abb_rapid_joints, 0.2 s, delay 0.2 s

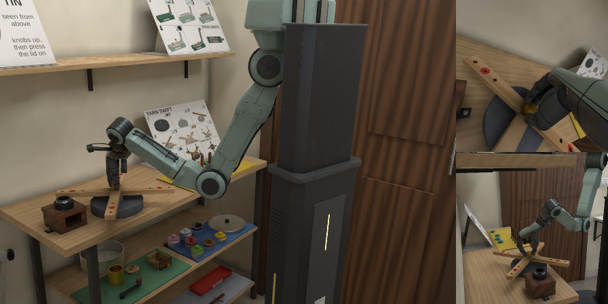R joints -43 18 104 -32 -100 50, 550 300 918, 0 1 -100, 95 -33 0, 22, tips 15 30 148, 31 67 150, 9 74 151, -13 50 70. Torso joints 660. Base. Camera -822 855 1504, 75 -59 -30, -61 -79 2
MoveAbsJ [-42.6,18.0,104.0,-32.2,-100.1,49.8], vmax, fine, tool0;
g_MoveTo 21.6;
Set_thumb [14.9,30.1,148.3];
Set_index [31.1,67.4,149.6];
Set_middle [8.7,74.0,150.9];
Set_ring [-13.4,49.7,70.1];
Set_torso [659.7];
Set_base [0.0,0.0,0.0];

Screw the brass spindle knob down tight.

MoveAbsJ [-44.8,23.0,96.3,-39.5,-109.9,67.5], vmax, fine, tool0;
g_MoveTo 6.1;
Set_thumb [24.0,57.2,141.2];
Set_index [29.0,58.6,146.4];
Set_middle [6.8,57.3,143.0];
Set_ring [-13.4,51.2,67.0];
Set_base [-0.1,0.0,0.0];
